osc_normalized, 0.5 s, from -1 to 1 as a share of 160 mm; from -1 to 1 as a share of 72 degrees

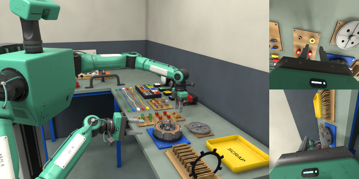R 535 5 147, 85 50 -16, -14 -9 -99, 40. L 675 400 75, -1 0 -100, 51 -86 0, 38. Base. Camera 714 -749 585, -25 91 -33, 97 26 0

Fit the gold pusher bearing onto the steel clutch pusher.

[0.001, 0.003, 0.000, 0.000, 0.000, 0.000, 0.26, 0.015, 0.076, -0.062, 0.000, 0.000, 0.000, 0.31, 0.000, 0.000, 0.000]
